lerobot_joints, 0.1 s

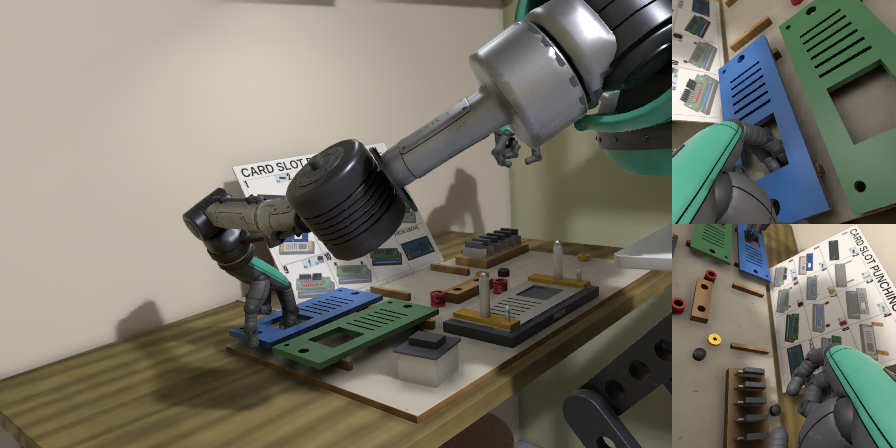R joints 39 50 -4 78 81 -97 -59, 502 -411 1008, 0 0 -100, 50 87 -1, 19, tips 17 24 106, 17 71 107, 6 44 74, -10 40 66, -21 39 59. L joints 55 35 -49 57 83 -75 -73, 560 249 832, -2 14 -99, -17 97 15, 54, tips 15 -13 124, 24 -82 126, 6 -82 125, -10 -40 66, -21 -39 59. Torso joints 305. Base. Camera -220 815 1178, 72 -67 -18, -69 -72 -9
{"right_j1.pos": 38.8, "right_j2.pos": 50.1, "right_j3.pos": -3.6, "right_j4.pos": 77.5, "right_j5.pos": 80.6, "right_j6.pos": -97.1, "right_j7.pos": -58.6, "right_grip.pos": 19, "right_thumb_x.pos": 16.7, "right_thumb_y.pos": 23.5, "right_thumb_z.pos": 106.0, "right_index_x.pos": 17.1, "right_index_y.pos": 70.6, "right_index_z.pos": 107.3, "right_middle_x.pos": 6.4, "right_middle_y.pos": 43.7, "right_middle_z.pos": 74.1, "right_ring_x.pos": -10.1, "right_ring_y.pos": 40.2, "right_ring_z.pos": 65.9, "right_little_x.pos": -21.1, "right_little_y.pos": 39.5, "right_little_z.pos": 59.4, "left_j1.pos": 54.7, "left_j2.pos": 34.7, "left_j3.pos": -48.7, "left_j4.pos": 56.9, "left_j5.pos": 82.6, "left_j6.pos": -75.5, "left_j7.pos": -72.9, "left_grip.pos": 56, "left_thumb_x.pos": 14.7, "left_thumb_y.pos": -12.8, "left_thumb_z.pos": 124.3, "left_index_x.pos": 23.8, "left_index_y.pos": -81.9, "left_index_z.pos": 125.6, "left_middle_x.pos": 6.2, "left_middle_y.pos": -81.9, "left_middle_z.pos": 124.9, "left_ring_x.pos": -10.1, "left_ring_y.pos": -40.4, "left_ring_z.pos": 65.8, "left_little_x.pos": -21.1, "left_little_y.pos": -39.4, "left_little_z.pos": 59.4, "t1.pos": 305.2, "forward.pos": 0.0, "left.pos": 0.0, "turn_left.pos": 0.0}

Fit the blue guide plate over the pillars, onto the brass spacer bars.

{"right_j1.pos": 38.8, "right_j2.pos": 50.1, "right_j3.pos": -3.7, "right_j4.pos": 77.4, "right_j5.pos": 80.5, "right_j6.pos": -97.1, "right_j7.pos": -58.7, "right_grip.pos": 20, "right_thumb_x.pos": 17.0, "right_thumb_y.pos": 23.1, "right_thumb_z.pos": 106.5, "right_index_x.pos": 17.0, "right_index_y.pos": 70.7, "right_index_z.pos": 107.2, "right_middle_x.pos": 6.5, "right_middle_y.pos": 43.7, "right_middle_z.pos": 74.2, "right_ring_x.pos": -10.1, "right_ring_y.pos": 40.2, "right_ring_z.pos": 65.1, "right_little_x.pos": -21.5, "right_little_y.pos": 39.7, "right_little_z.pos": 59.3, "left_j1.pos": 55.3, "left_j2.pos": 34.3, "left_j3.pos": -49.2, "left_j4.pos": 56.5, "left_j5.pos": 81.8, "left_j6.pos": -75.9, "left_j7.pos": -72.4, "left_grip.pos": 53, "left_thumb_x.pos": 15.2, "left_thumb_y.pos": -17.0, "left_thumb_z.pos": 124.3, "left_index_x.pos": 23.8, "left_index_y.pos": -80.2, "left_index_z.pos": 125.6, "left_middle_x.pos": 6.2, "left_middle_y.pos": -80.1, "left_middle_z.pos": 124.9, "left_ring_x.pos": -10.1, "left_ring_y.pos": -40.4, "left_ring_z.pos": 65.7, "left_little_x.pos": -20.7, "left_little_y.pos": -39.4, "left_little_z.pos": 59.4, "t1.pos": 305.2, "forward.pos": 0.1, "left.pos": 0.0, "turn_left.pos": 0.0}
